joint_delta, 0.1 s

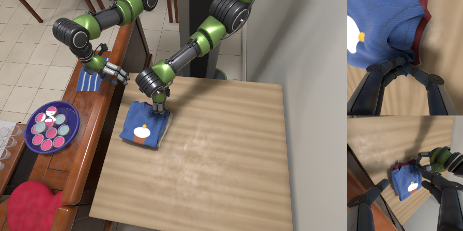R joints 20 -5 115 -5 -109 -104, 410 -271 950, 8 57 -82, 11 81 58, 69, tips 0 -44 145, 12 42 146, -12 42 146. L joints -41 20 65 15 -104 37, 451 -104 820, 26 -2 -97, -96 8 -26, 0, tips 0 4 141, 12 -8 144, -12 -5 144. Torso joints 724. Camera 754 80 1559, -35 -15 -92, -20 98 -9

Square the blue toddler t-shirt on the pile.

R500500499500500500501t500500500i500500500m500500500 L500505493500502499500t500488494i500511495m500509495
